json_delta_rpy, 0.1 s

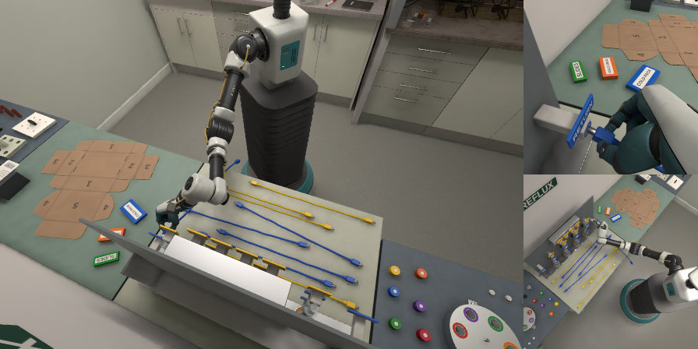R 451 -713 924, 35 -40 -85, -78 -63 -2, 2, tips 17 36 123, 16 61 125, 7 45 62, -10 43 56, -22 42 51. Base. Camera 885 -552 1679, -52 25 -82, 48 88 -4

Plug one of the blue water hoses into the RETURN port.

{"arm": {"position": {"x": 1.2, "y": -1.2, "z": 1.7}, "rotation": {"roll": -0.2, "pitch": 0.1, "yaw": 1.4}, "grip": 0.00}}
